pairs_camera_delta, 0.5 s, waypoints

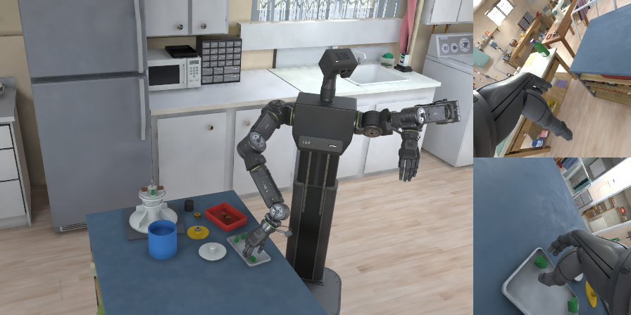R 68 380 1843, -17 80 58, -79 24 -56, 44, tips 12 11 105, 20 67 105, 5 68 105, -8 34 55, -18 33 50. L 586 50 1665, -4 89 45, 23 -43 87, 81, tips 13 10 103, 18 -89 104, 3 -90 105, -11 -90 102, -24 -88 86. Base. Camera 1202, 4 -89 -45

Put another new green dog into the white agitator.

R: position x=-1 y=+11 z=+6 rotation rx=+0.1 ry=+0.0 rz=+0.1 grip=-27 thumb thumb_x=+0 thumb_y=+14 thumb_z=+0 index index_x=+0 index_y=-15 index_z=+0 middle middle_x=+0 middle_y=-16 middle_z=+0 ring ring_x=+0 ring_y=+0 ring_z=+0 little little_x=+0 little_y=+0 little_z=-1 | L: position x=+0 y=+0 z=+0 rotation rx=-0.1 ry=+0.0 rz=+0.0 | base forward=+0 left=+0 turn_left=+0.0
